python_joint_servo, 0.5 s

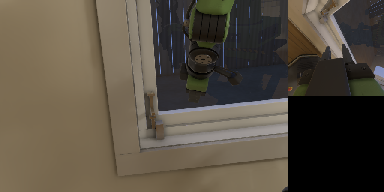R joints -29 51 5 120 45 -1 2, 441 33 797, 46 -49 -74, 27 -72 65, 37. Torso joints 139. Camera -89 825 1168, 63 -69 -37, -76 -65 -8
arm.servo_j([-0.510, 0.885, 0.080, 2.091, 0.786, -0.011, 0.040])
arm.gripper.move(0.037)
torso.move(0.139)

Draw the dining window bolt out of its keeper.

arm.servo_j([-0.717, 1.256, -0.025, 1.867, 1.026, -0.134, 0.087])
